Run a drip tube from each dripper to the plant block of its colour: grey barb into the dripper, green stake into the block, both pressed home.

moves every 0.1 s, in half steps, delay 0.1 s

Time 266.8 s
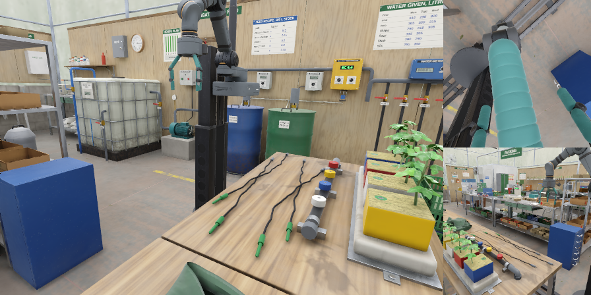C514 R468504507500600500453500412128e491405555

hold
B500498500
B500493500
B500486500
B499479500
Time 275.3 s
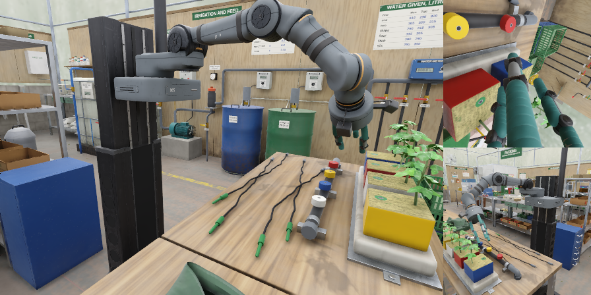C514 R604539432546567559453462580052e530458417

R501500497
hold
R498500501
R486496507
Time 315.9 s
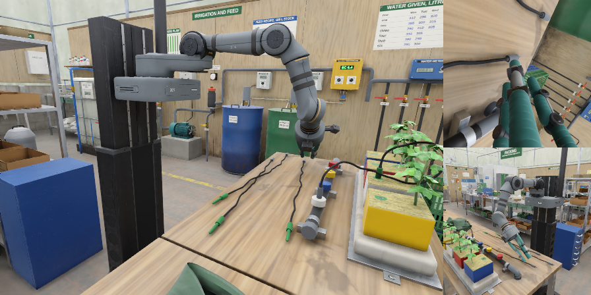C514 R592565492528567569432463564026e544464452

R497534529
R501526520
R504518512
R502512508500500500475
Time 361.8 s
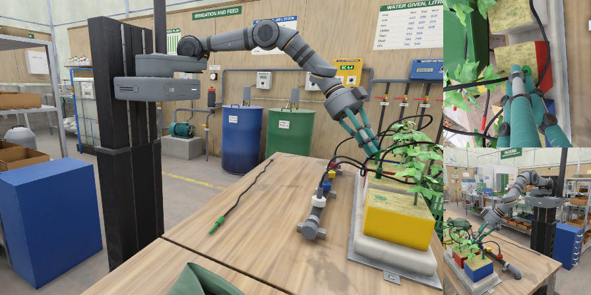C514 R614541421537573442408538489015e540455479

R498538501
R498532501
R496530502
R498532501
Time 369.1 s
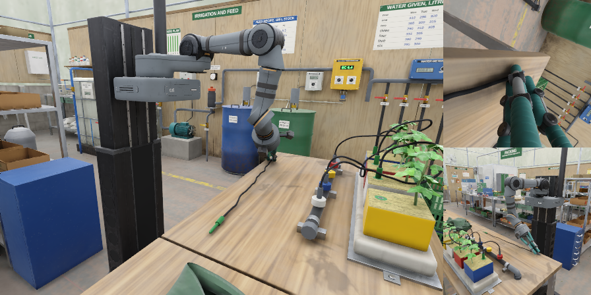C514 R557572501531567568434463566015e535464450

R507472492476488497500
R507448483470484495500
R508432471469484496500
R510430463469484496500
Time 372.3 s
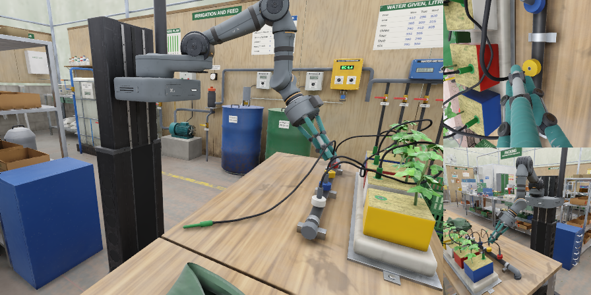C514 R587549433544575451410535473014e543436471

R495514498497500499500
R496516497497500499500
R499514498
R499512498
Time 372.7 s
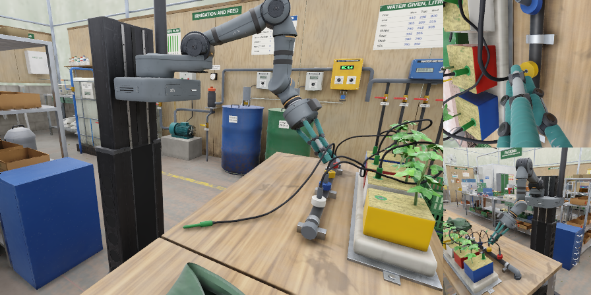C514 R587552433545574450411536473014e544438471

R497514499
R498516501
R496520502
R496524502
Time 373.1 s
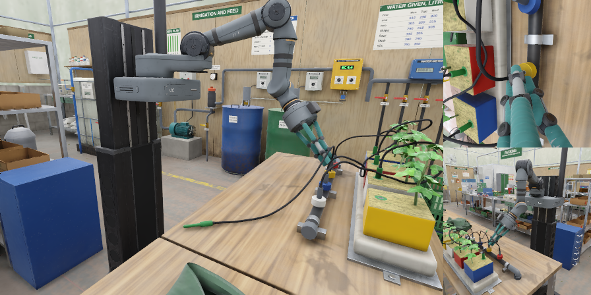C514 R587554433546573449411536472014e545441471

R496524502
R496526502
R496526502
hold
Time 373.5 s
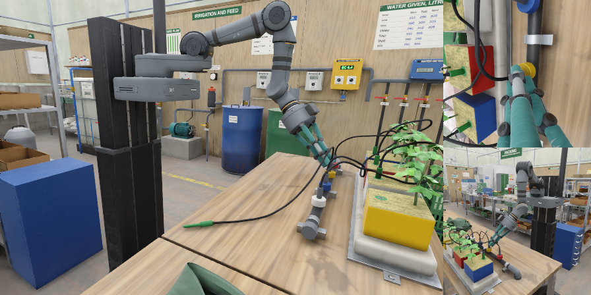C514 R586555433547572448412537472014e546443472

hold
R496526500
R496526500
R496526500
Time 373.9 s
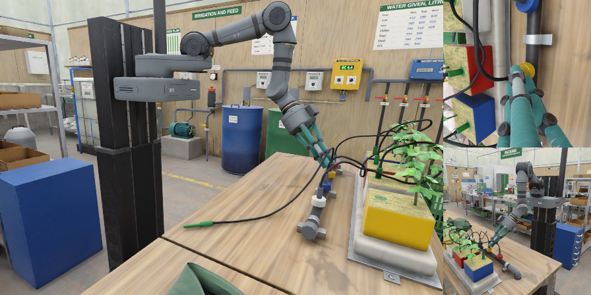C514 R587555433547572448412537472014e546444472

R496526500
R496528500
R496530500
R496532500
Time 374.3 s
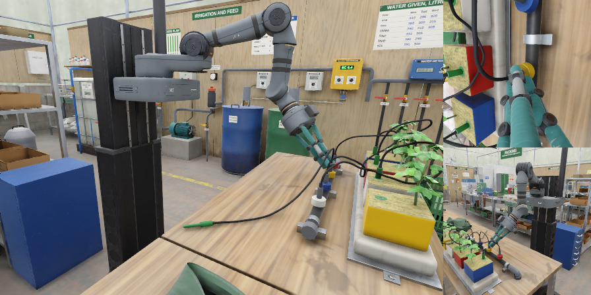C514 R587556433547571448412538472014e546445471

R496534500
hold
hold
hold
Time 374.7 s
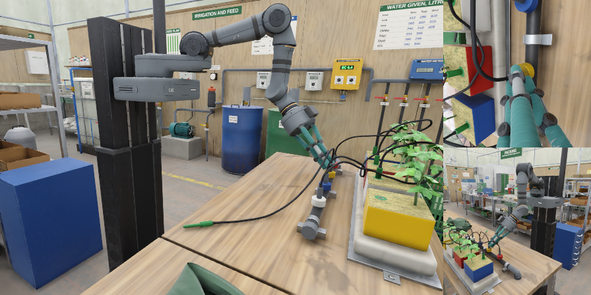C514 R587556433547571448412538472015e547445472

R497518499
R497506499
R499500498
R499496498
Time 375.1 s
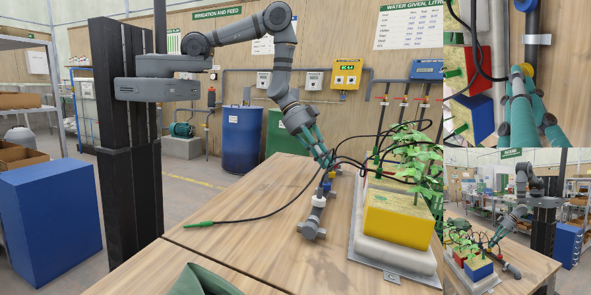C514 R587556433545573449411536473014e546444471

hold
R499496498500500500512
hold
hold
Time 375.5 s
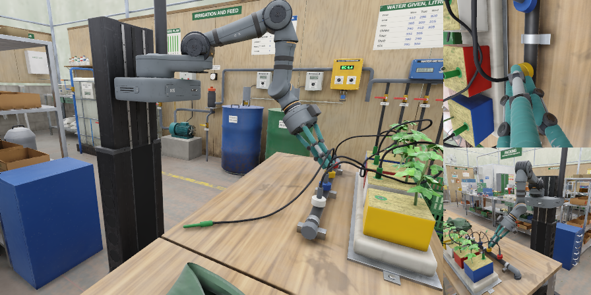C514 R587556433545574450411536473017e546443471

R498500501
R499500503500500500514
R494488510
R486472516499500498516
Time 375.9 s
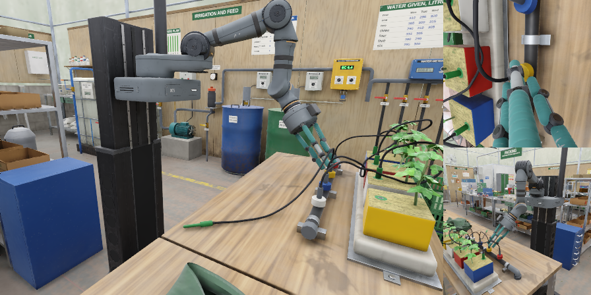C514 R586555433545574450411536473034e545442471

R480462522
R480464523
R488474515
R493486508
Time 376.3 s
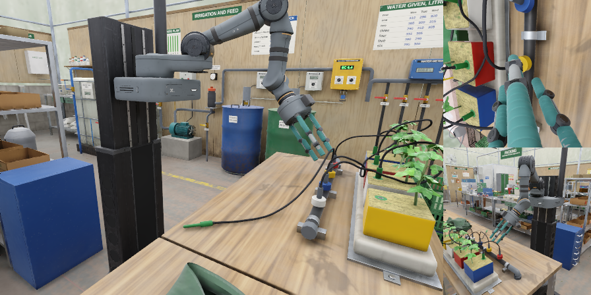C514 R582548437545574450411536473046e543435474

hold
R498498501
hold
hold
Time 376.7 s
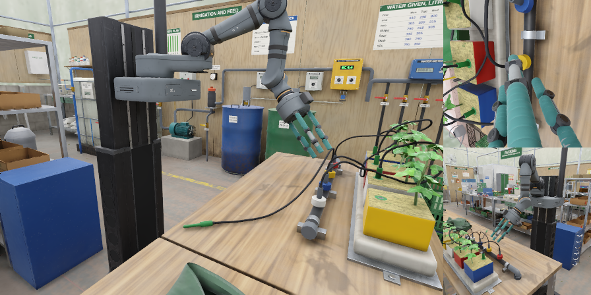C514 R582546438545574450411536473046e542433475

R494486505502494513506
R484470508506488524500
R463454507508484529500
R445446501509482531500
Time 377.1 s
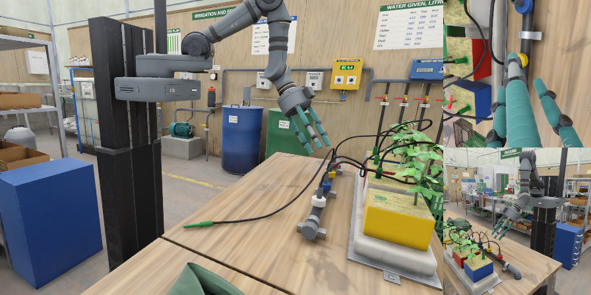C514 R579542439539580454409527469052e539428475

R433454487510482533500
R427468472510482533500
R434482464510484529500
R442492460509486527500
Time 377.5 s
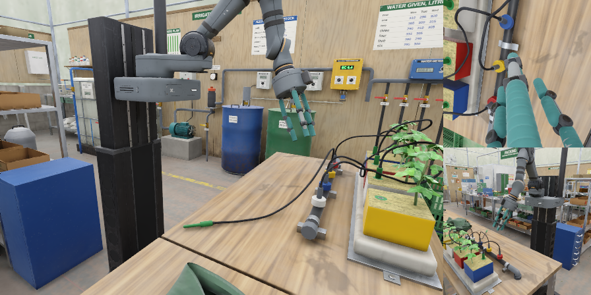C514 R565533436525590464410508457052e525413469

R445498458508486525500
R447500457506486526500
R443500455507486528500
R440500452508484529500
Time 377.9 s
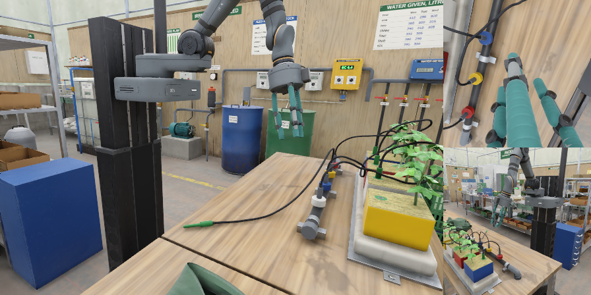C514 R554532427512595471414495449052e519410459

R436502449509482531500
R433502447510480533500
R433502447512480532500
R433506447512482532500
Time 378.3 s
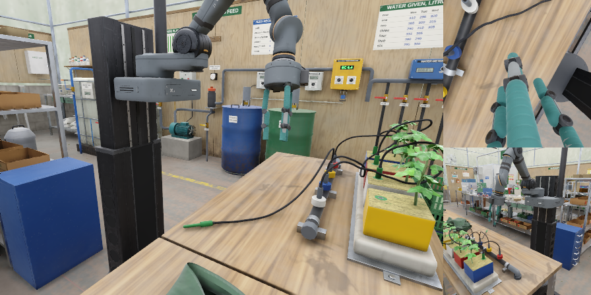C514 R540532415493597477425480437052e516410447

R434510446510482533500
R437520447508482534500
R442528449507482532500
R445536449507482532500
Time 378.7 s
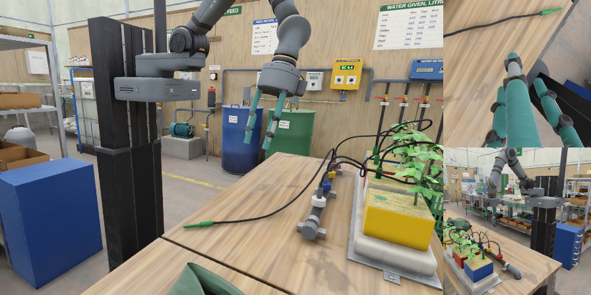C514 R526535404472595483441469426052e517416436

R447542453507482532500
R451550457509480531500
R457556459509480531500
R460560462507482532500
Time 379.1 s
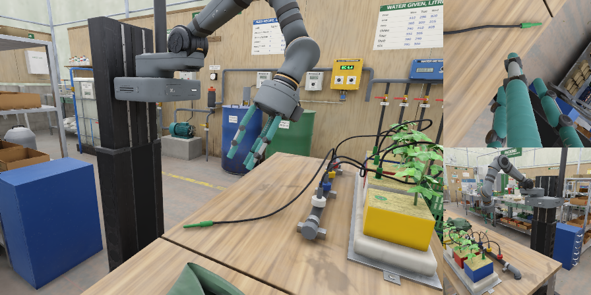C514 R515545394453587484460463416052e523429425

R465562466507482532500
R472556472506480530500
R479546477506480530500
R487532484506484524500
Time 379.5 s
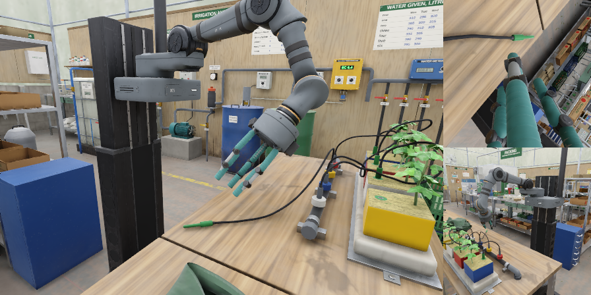C514 R508557387435574482481462410052e529450418

R493520490504488516500
R497508495502492508500
hold
hold
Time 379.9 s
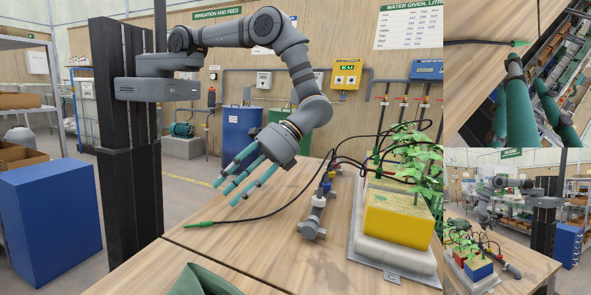C514 R506561385429567480492463407052e532462419

hold
R496506488500500500473
R488514477
R481520467500498500500
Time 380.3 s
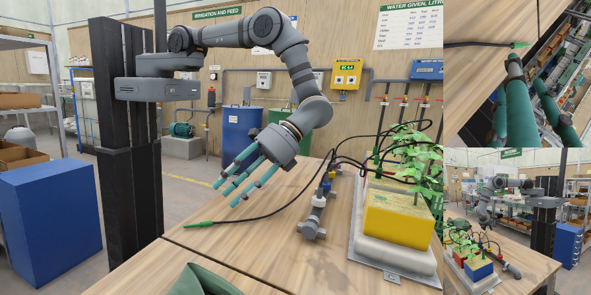C514 R506561384429567479492463407048e532463418

R479524463
R478528466
R477532472498498501500
R479530481498496501500
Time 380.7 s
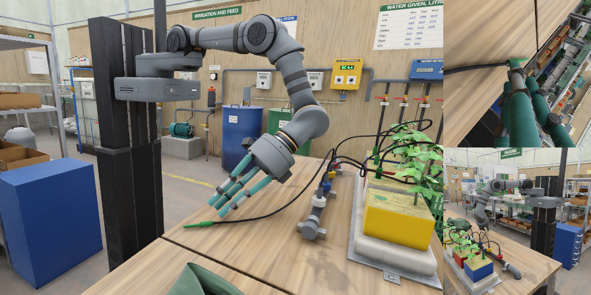C514 R501567377429567479493463407025e528468413

R483526488
R490518494499498498500
R495510498499498498475
R497506499
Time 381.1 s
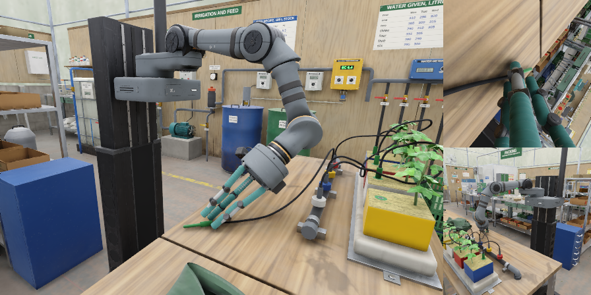C514 R498572374429567477495462407025e526473411

R500506500
hold
hold
hold
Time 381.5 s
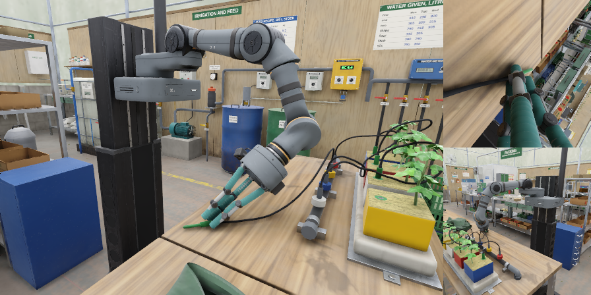C514 R498572374429567477495462407015e526473411

R505486497493506490500
R510466497485512479500
R513440500482514473500
R517422503481514472500
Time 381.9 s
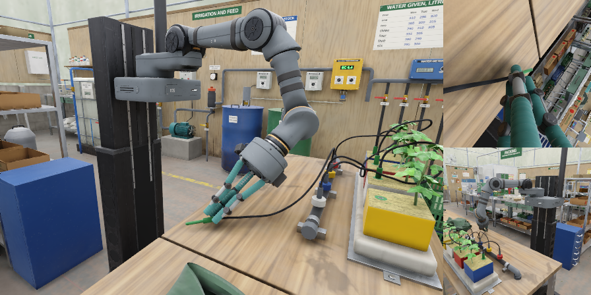C514 R499568374435572475486456411015e526466410

R523416502483512471500
R524418503484512472500
R527422504485510474500
R531424504486508473500
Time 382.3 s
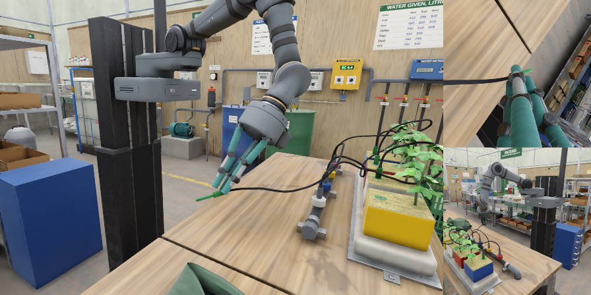C514 R504550374450581469469450419015e522440413

R538432505486506473500
R546440506486506473500
R555450506489504474500
R558456504491502473500
